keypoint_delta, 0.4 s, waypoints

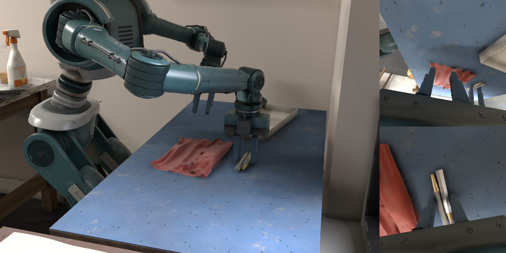R 150 458 1111, 0 100 0, 95 0 -33, 30. L 40 400 1358, -20 81 -55, 94 1 -33, 30. Base. Camera 475, 0 32 95, 100 -1 0

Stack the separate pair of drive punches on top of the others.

R500500500528500490472500510 L500500500 B500500500
